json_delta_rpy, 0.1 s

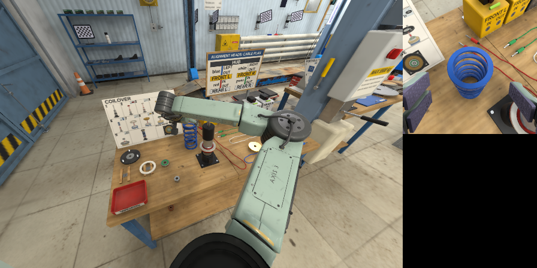R 749 266 214, 64 3 -77, 5 -100 0, 102. Base. Head 17 41. Camera 237 25 624, 72 22 -66, 30 -96 0

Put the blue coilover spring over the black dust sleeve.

{"arm": {"position": {"x": 6.2, "y": 0.5, "z": -7.6}}}
